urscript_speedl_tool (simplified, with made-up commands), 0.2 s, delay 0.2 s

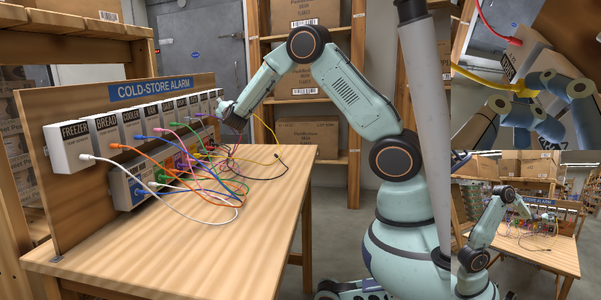R -22 154 1280, -17 -4 98, -99 0 -17, 19, tips 0 28 102, 12 0 143, -12 0 143. Base. Camera 371, -2 26 97, 100 8 0

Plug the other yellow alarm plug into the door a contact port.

speedl(in_tool([0.002, 0.017, 0.049, -0.07, 0.02, -0.04]), a=5)
rq_move(216)
set_thumb([0.000, 0.000, 0.000])
set_index([0.000, 0.000, 0.000])
set_middle([0.000, 0.000, 0.000])
set_base([0.000, 0.000, 0.00])
